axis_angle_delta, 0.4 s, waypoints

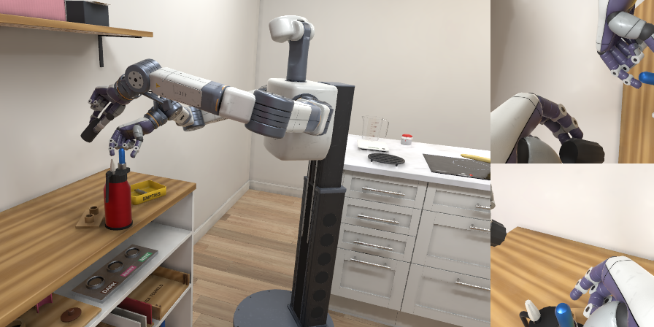R 648 108 225, 23 66 -72, 95 -32 1, 31, tips 15 15 124, 15 80 125, 6 43 74, -10 41 63, -22 40 57. L 705 209 333, 61 -2 -79, -21 96 -18, 27, tips 15 -26 124, 24 -68 125, 6 -68 125, -10 -43 56, -22 -42 51. Base. Camera 567 1256 546, -25 -92 -29, -97 25 6

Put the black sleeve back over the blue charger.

right position: -1.4 -2.7 -1.7; rotation: 0.76 -0.37 -0.54 8.7; gripper: 6.0; thumb: 0.0 -2.3 0.0; index: 0.0 2.2 0.0; middle: 0.0 0.0 0.0; ring: 0.0 0.0 0.1; little: 0.1 -0.1 0.2
left position: 0.0 0.0 0.0; gripper: 1.3; thumb: 0.1 -1.5 -0.4; index: -0.1 0.8 -0.2; middle: 0.0 0.7 -0.2; ring: 0.0 0.0 0.0; little: 0.1 0.0 0.0
base: 0.0 0.0 0.0
